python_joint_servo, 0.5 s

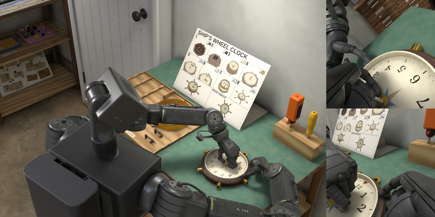R joints 59 56 -78 84 116 -29 2, 571 -194 833, -13 66 -74, 98 20 1, 41, tips 16 3 104, 15 75 106, 5 37 61, -8 34 54, -18 33 49. L joints 72 -1 -85 47 104 -60 -59, 554 -112 818, 1 2 -100, 11 99 2, 9, tips 14 -24 89, 15 -55 91, 5 -37 57, -8 -34 51, -18 -33 46. Torso joints 679. Base. Camera -530 -652 2054, 61 48 -63, 61 -79 -1
right.servo_j([1.026, 0.970, -1.363, 1.467, 2.033, -0.513, 0.040])
right.gripper.move(0.041)
right.move_thumb(0.016, 0.003, 0.104)
right.move_index(0.015, 0.075, 0.106)
right.move_middle(0.005, 0.037, 0.061)
right.move_ring(-0.008, 0.034, 0.054)
right.move_little(-0.018, 0.033, 0.049)
left.servo_j([1.261, -0.018, -1.483, 0.814, 1.810, -1.039, -1.031])
left.gripper.move(0.009)
left.move_thumb(0.014, -0.024, 0.089)
left.move_index(0.015, -0.055, 0.091)
left.move_middle(0.005, -0.037, 0.057)
left.move_ring(-0.008, -0.034, 0.051)
left.move_little(-0.018, -0.033, 0.046)
torso.move(0.679)
base.move(0.000, 0.000, 0.000)

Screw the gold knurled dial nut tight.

right.servo_j([1.019, 0.959, -1.367, 1.452, 2.032, -0.515, 0.035])
right.gripper.move(0.038)
right.move_thumb(0.012, 0.004, 0.105)
right.move_index(0.012, 0.075, 0.106)
right.move_ring(-0.008, 0.034, 0.055)
right.move_little(-0.017, 0.033, 0.049)
left.servo_j([1.269, 0.117, -1.628, 1.356, 0.795, -0.969, 0.913])
left.gripper.move(0.008)
left.move_thumb(0.014, -0.026, 0.090)
left.move_index(0.015, -0.054, 0.091)
left.move_middle(0.005, -0.037, 0.060)
left.move_ring(-0.008, -0.034, 0.053)
left.move_little(-0.018, -0.033, 0.048)
